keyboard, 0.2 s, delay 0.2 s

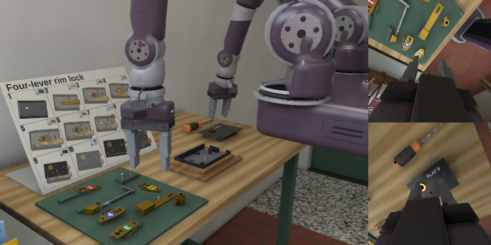R 132 349 1280, -10 97 21, 89 -1 46, 46. L -64 282 660, 3 100 -1, 97 -3 -24, 54. Base. Camera 424, 0 29 96, 100 -1 0

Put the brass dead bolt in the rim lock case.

L> a5 f7 w4 e13 j3
